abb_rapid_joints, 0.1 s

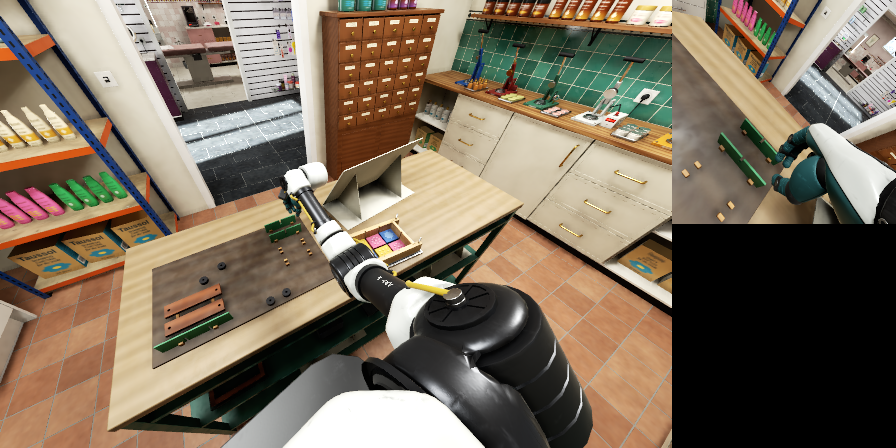R joints 40 15 68 21 -73 -11, 631 -337 115, -2 3 -100, 99 10 -1, 16, tips 15 32 124, 24 63 125, 6 62 125, -10 40 67, -22 39 60. Torso joints 429. Base. Head -40 46. Camera 56 -56 693, 53 -45 -72, -64 -77 0
MoveAbsJ [40.1,15.0,67.5,20.6,-72.7,-11.3], vmax, fine, tool0;
g_MoveTo 15.9;
Set_thumb [15.1,31.5,124.0];
Set_index [23.5,62.7,125.3];
Set_middle [6.4,62.1,125.3];
Set_ring [-9.7,40.2,66.6];
Set_little [-21.6,39.1,60.1];
Set_torso [428.8];
Set_base [0.0,0.0,0.0];
Set_head [-40.0,45.8];

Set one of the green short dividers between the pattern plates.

MoveAbsJ [47.6,8.0,51.0,4.1,-61.4,2.6], vmax, fine, tool0;
g_MoveTo 16.3;
Set_thumb [15.1,31.0,124.0];
Set_index [23.5,63.1,125.3];
Set_middle [6.5,62.2,125.8];
Set_ring [-10.0,40.3,66.3];
Set_little [-21.1,39.8,59.5];
